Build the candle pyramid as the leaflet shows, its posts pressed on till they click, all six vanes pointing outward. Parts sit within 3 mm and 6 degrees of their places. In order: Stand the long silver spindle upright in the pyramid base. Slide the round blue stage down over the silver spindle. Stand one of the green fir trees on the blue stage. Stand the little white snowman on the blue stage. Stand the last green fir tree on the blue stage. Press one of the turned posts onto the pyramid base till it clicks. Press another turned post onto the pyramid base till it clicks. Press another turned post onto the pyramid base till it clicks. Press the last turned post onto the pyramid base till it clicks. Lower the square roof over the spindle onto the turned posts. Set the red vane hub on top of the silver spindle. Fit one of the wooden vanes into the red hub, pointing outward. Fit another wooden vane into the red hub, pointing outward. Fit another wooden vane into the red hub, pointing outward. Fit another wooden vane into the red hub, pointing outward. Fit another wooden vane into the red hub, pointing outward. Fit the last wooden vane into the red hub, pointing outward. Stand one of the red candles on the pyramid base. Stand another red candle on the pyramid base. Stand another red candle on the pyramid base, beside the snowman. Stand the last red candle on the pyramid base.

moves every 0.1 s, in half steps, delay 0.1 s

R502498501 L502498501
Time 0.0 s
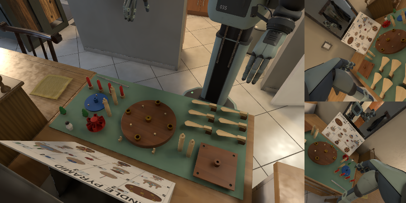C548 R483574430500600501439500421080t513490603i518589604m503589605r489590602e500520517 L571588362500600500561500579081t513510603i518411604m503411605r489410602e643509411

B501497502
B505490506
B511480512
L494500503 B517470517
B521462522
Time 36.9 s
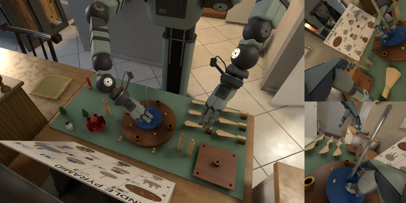C548 R489643360541588522558493419026t513518605i520558605m505557605r492535550e443576435 L543620344500600500566500575081t513510603i518411604m503411605r489410602e595529408

R442482473499502502500t500501500r500499504
R426484469499506506500t499500500i500501500m500501500
R411486470495514513500r500500502
R403490477492522519500i500501500m500501500e500502500
R400494500490524522500t500499500i500501500m500501500e452476517
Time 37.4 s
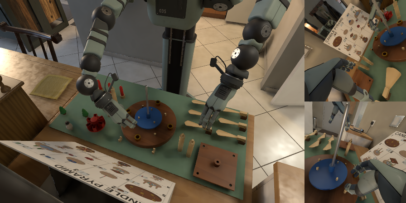C548 R469639351536592517553495415029t512518605i520560605m505560606r492534555e447578433 L543620344500600500566500575081t513510603i518411604m503411605r489410602e595529408

R410496524490522522500t501500500i500499500
R408496544492522523500t500499500i500501500m500501500
R408498557492524523500t501500500i500499500m500500499
R408496562491524525500t500499500i500502500m500501500
R409498563492524523500i500501500m500500499
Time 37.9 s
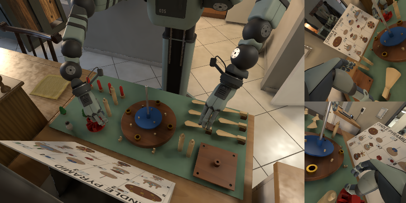C548 R442639359518598503533496406030t513518605i520560605m505561605r492534556e421567449 L543620344500600500566500575081t513510603i518411604m503411605r489410602e595529408

R415500556493522521500t500499500m500501500
R423500550492520519500
R446506537495514513500e472502539
R470516522498508508500
R488514509
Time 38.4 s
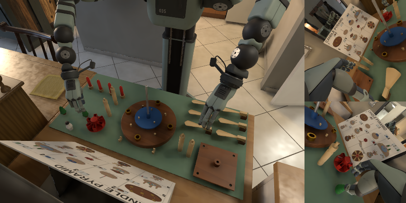C548 R422641372501600495516495401032t513517605i520562605m505562605r492534556e410565463 L543620344500600500566500575081t513510603i518411604m503411605r489410602e595529408

hold
hold
hold
hold
R502500501
R502504501
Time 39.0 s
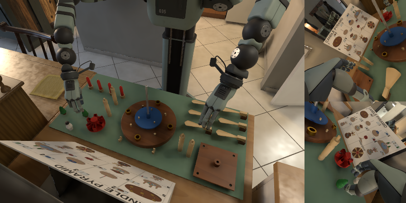C548 R421642372500600495516495401032t513517605i520562605m505562605r492534556e410565463 L543620344500600500566500575081t513510603i518411604m503411605r489410602e595529408

R501514503
R501526503
R501534503499502502500
R501536503t500502500i500498500m500498500
R501530503500500500500t500505500i500495500m500495500
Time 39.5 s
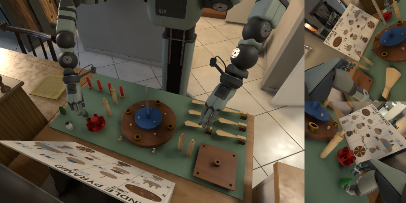C548 R421649372499600495515495401032t513517605i520561605m505562605r492534556e410569461 L543620344500600500566500575081t513510603i518411604m503411605r489410602e595529408

R499522502t500505500i500495500
R501510503t500505500i500495500m500495500
R501502503t500504500i500495500m500495500
Rt500504500i500495500m500495500
Rt500504500i500495500m500495500
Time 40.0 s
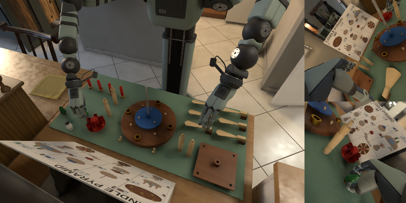C548 R421653372500600495515495401018t513524605i520554605m505554605r492534556e411571461 L543620344500600500566500575081t513510603i518411604m503411605r489410602e595529408

Rt499500500m500495500
Rt500503499m500499499
Rt500508498i499497499m500498499r500500498
Rt501514496i499496498m500497498
Rt501512496i499495498r500500497
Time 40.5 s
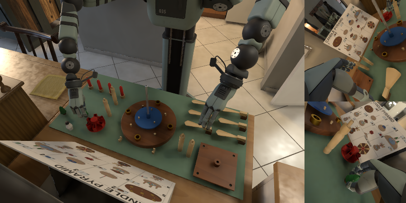C548 R421653372500600495515495401013t512526604i520552606m505552605r492534554e411571461 L543620344500600500566500575081t513510603i518411604m503411605r489410602e595529408

Rt502512497i499493498m500494498
R502498501t501510497r500500498
Rr500500498
R502498501r500500498
hold
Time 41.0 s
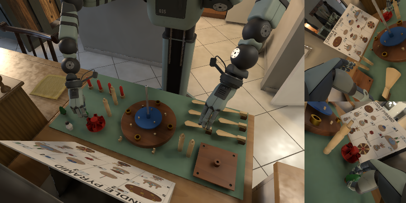C548 R421653372500600495515495401013t513526604i520551606m506552605r492534551e411571460 L543620344500600500566500575081t513510603i518411604m503411605r489410602e595529408

Rt502511497i499494498r500500498
hold
R501486503
R501464503m499494497r500501498
R511444497
R528434490500498500500
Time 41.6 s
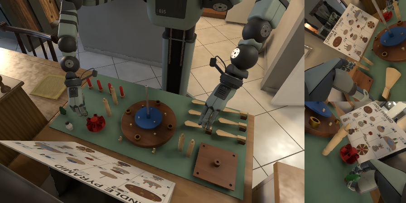C548 R421648372500600495515495401013t513526604i520551605m505551605r492535548e411567461 L542620344500600500566500575081t513510603i518411604m503411605r489410602e595529408

R555444478499496502500e518476480
R581466464499496502500m500495498r500501499e533494456
R596480456499494502500
R602484458499492502500
R604488467498494504500
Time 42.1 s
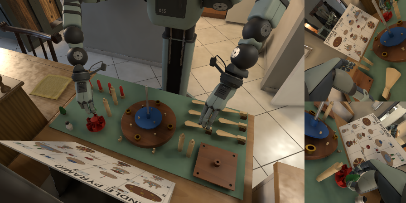C548 R440637363499600494520494402013t513526604i520551605m505551605r492536547e419562451 L543620344500600500566500575081t513510603i518411604m503411605r489410602e594529407

R608488476496494503500
R607490492497494501500
R609494504499492502500e545500467
R601498511498494504500e539506473
R588502513499494502500
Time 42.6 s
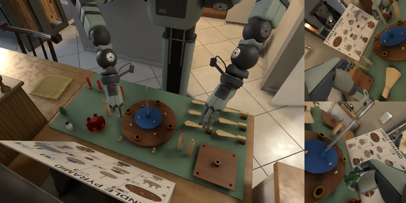C548 R470635359497600492526493404013t513526604i520551605m505551605r492536547e432561441 L543620344500600500566500575081t513510603i518411604m503411605r489410602e595529408

R560510512
R530520507498498499500
R509518505
hold
hold
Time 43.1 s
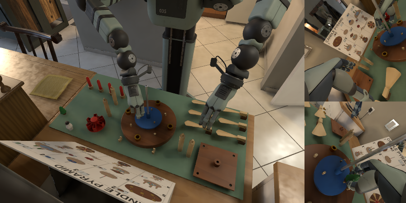C548 R481639360497600491528493404013t513526604i520551605m505551605r492536547e436563438 L543620344500600500566500575081t513510603i518411604m503411605r489410602e594529408

hold
hold
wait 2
R496498503
hold
hold
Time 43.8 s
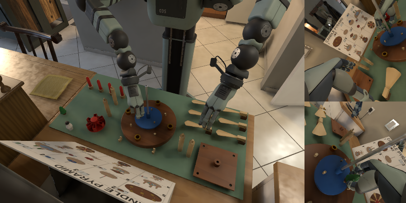C548 R481639360497600491528492404013t513526604i520551605m505551605r492536547e435563438 L543620344500600500566500575081t513510603i518411604m503411605r489410602e595529408

hold
R496500503
R495504502
R495506502
R499506502
R499508502
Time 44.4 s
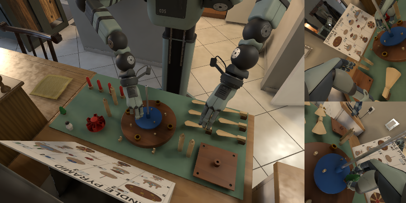C548 R480640360497600491528492404012t513526604i520551605m505551605r492536547e435564438 L543620344500600500566500575081t513510603i518411604m503411605r489410602e595529408

R498508504
R498508504
R498508504
hold
hold
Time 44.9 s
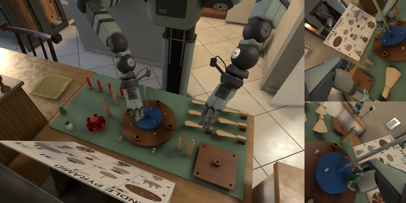C548 R480642360497600491528492404012t513526604i520551605m505551605r492536547e436565438 L543620344500600500566500575081t513510603i518411604m503411605r489410602e595529408

Rt500508498i499496498m500496498
R499498502t500502500i500499500m500499500
Rt500499500i500501500m500501500
hold
Rt500499500i500501500m500501500
Rt500499500i500501500m500501500
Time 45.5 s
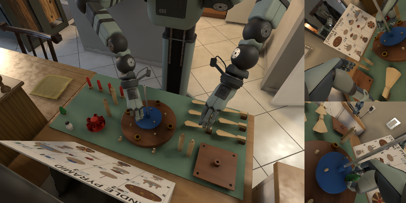C548 R480642360497600491528493404016t513524604i521553605m505553605r492536547e436565438 L543620344500600500566500575081t513510603i518411604m503411605r489410602e595529408

Rt500497500i500504500m500504500
R496498503t500492500i500508500m500508500r500499503
R476494498t500493500r500498505
R448488495499500502500t500497500r500498506
R417488489500504504500i499501500r500499505
R393490488499506506500r500500504
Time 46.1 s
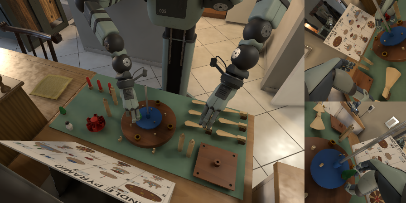C548 R473641358495599491528493404030t513518605i521561606m505561605r492534552e432563441 L543620344500600500566500575081t513510603i518411604m503411605r489410602e595529408

R383492489499506506500e467502523
R383494494500508509500e471508521
R381496497500508509500
R382496500500508509500
R382496500500508509500
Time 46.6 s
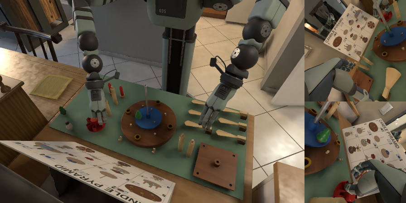C548 R440639356488599491522494403030t513518605i520560606m505561605r492534555e424563447 L543620344500600500566500575081t513510603i518411604m503411605r489410602e595529408

R385498499498508508500m500499500
R394498499498506508500
R406500502500506509500
R438508501
R470516502499502502500
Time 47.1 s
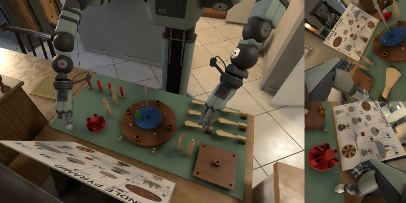C548 R411639355479598492516495401029t513518605i520560606m505560605r492534555e422566448 L543620344500600500566500575081t513510603i518411604m503411605r489410602e595529408

R490512501
R498502504
hold
hold
hold
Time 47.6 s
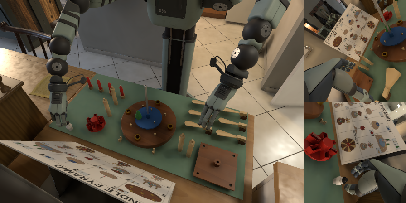C548 R409641355479597492516495401029t513518605i520560606m505560605r492534555e422567448 L543620344500600500566500575081t513510603i518411604m503411605r489410602e595529408

hold
hold
R504498502
hold
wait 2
R500516504
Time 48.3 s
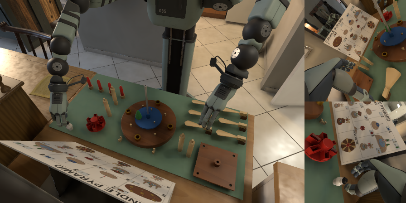C548 R409641355479597492516495401029t513518605i520560606m505560605r492534555e422567448 L543620344500600500566500575081t513510603i518411604m503411605r489410602e595529408

R502534505t500502500i500498500m500498500
R502536505t500505500i500494500m500495500
R501528503m500495500
R501516503t500505500i500494500m500495500
R501504503t500504500i500494500m500495500
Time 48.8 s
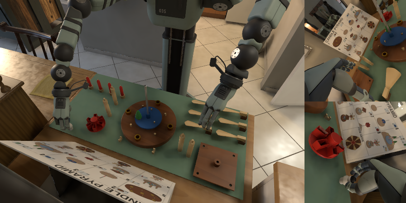C548 R409649355479597492516495401019t513523605i520555606m505555605r492534555e423572447 L543620344500600500566500575081t513510603i518411604m503411605r489410602e595529408

Rt500504500i500494500m500495500
Rt499504500i500494500m500495500
Rt499505500i500494500m500495500
Rt500501500i500498500m500499500
Rt501506498i500497498m500498498
